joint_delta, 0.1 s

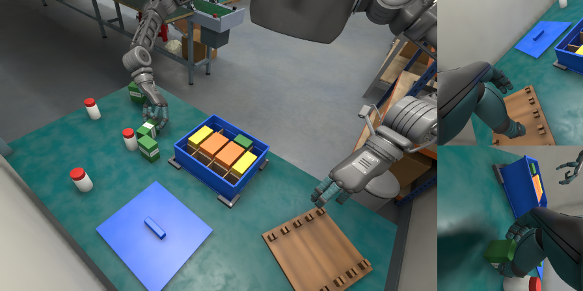R joints 4 64 -27 104 95 -41 -99, 479 -304 50, 52 2 -85, -5 100 0, 48, tips 15 15 125, 24 78 126, 7 78 126, -10 40 66. L joints 43 69 -52 111 65 -53 14, 535 296 178, 0 1 -100, -90 44 0, 70, tips 15 -4 124, 24 -89 126, 7 -89 126, -10 -40 66. Torso joints 398. Base. Camera 922 167 630, -61 -27 -74, -48 87 8

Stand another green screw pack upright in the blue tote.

R506491496490496497496489t500506500i500494500m500494500r500500500 Lt500500500i500500500m500500500r500500500
